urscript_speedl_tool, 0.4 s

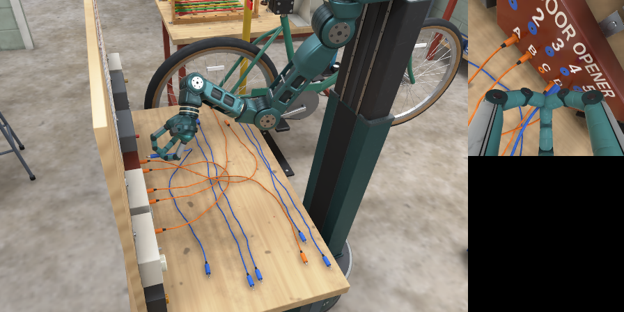R -195 806 906, -60 75 -28, -59 -18 79, 1, tips 0 -10 137, 5 3 134, -9 5 137. Base. Camera 938, 3 66 75, 100 -5 0

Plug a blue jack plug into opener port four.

speedl(in_tool([0.018, -0.009, 0.016, 0.10, -0.01, -0.06]), a=5)
rq_move(255)
set_thumb([0.000, 0.000, 0.000])
set_index([0.000, 0.000, 0.000])
set_middle([0.000, 0.000, 0.000])
set_base([0.000, 0.000, 0.000])
